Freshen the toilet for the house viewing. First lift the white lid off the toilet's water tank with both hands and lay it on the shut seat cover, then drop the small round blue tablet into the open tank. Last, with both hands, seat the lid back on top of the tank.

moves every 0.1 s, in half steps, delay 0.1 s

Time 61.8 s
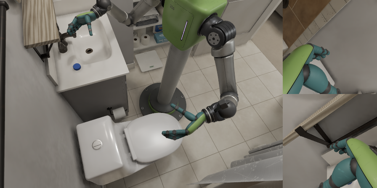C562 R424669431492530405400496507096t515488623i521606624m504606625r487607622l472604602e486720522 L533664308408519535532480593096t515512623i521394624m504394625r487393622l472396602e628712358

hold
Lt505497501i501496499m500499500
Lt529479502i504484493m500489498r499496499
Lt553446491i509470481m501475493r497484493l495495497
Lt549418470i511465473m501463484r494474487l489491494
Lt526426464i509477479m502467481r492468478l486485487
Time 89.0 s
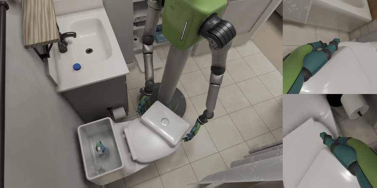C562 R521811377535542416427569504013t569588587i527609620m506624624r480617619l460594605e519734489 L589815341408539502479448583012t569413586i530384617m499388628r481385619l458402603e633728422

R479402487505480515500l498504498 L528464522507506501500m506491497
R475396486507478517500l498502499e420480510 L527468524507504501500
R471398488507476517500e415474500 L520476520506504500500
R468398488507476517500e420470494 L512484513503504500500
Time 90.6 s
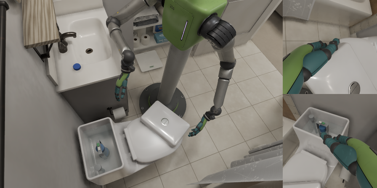C562 R486728374543584466417523450017t569588587i530616617m506624624r481617619l457599602e458693485 L596806347408539509484442580017t569413586i530384617m506377624r481383618l457401602e647720427

R441430510507472522500
R441434512508472521500
R439438515508474521500
R439444518507474522500
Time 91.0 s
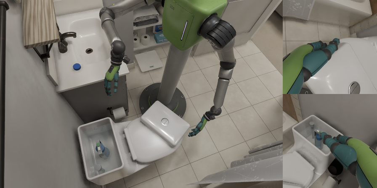C562 R473714378534592479426513434017t569588587i530616617m506624624r481617619l457599602e451680486 L596806347408539509484442580017t569413586i530384617m506377624r481383618l457401602e647720427

R436448521507472522500
R436452524509474524500
R435458526509474524500
R432462529506474524500e486458531
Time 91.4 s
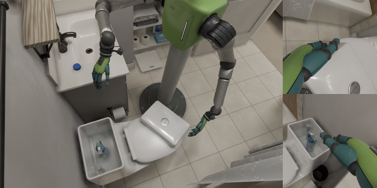C562 R458704383520597491439505421017t569588587i530616617m506624624r481617619l457599602e447670491 L596806347408539509484442580017t569413586i530384617m506377624r481383618l457401602e647720427

R433468531506474524500
R432474536507474522500
R430482537507474522500
R428488540506474524500
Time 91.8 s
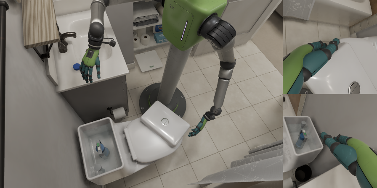C562 R442698391504600498456500410017t569588587i530616617m506624624r481617619l457599602e445663499 L596806347408539509484442580017t569413586i530384617m506377624r481383618l457401602e647720427

R429494544506474524500
R427500547505474525500
R427508550505474525500e503490548
R428516552506474524500e503492548
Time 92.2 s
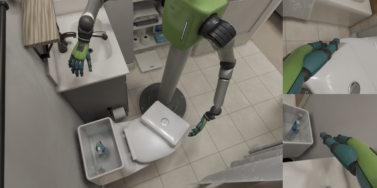C562 R426698401486599501475497403017t569588587i530616617m506624624r481617619l457599602e445661509 L596806347408539509484442580017t569413586i530384617m506377624r481383618l457401602e647720427

R430524553505474525500e506498548
R437530551505474525500
R448534545504478522500
R460534537504480520500
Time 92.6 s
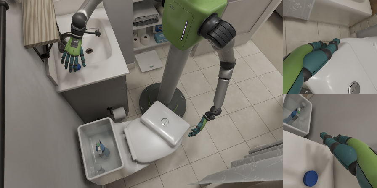C562 R412703411470595500492497400017t569588587i530616617m506624624r481617619l457599602e446661516 L596806347408539509484442580017t569413586i530384617m506377624r481383618l457401602e647720427

R476526521504486514500
R489518509503490508500
R497508503
hold
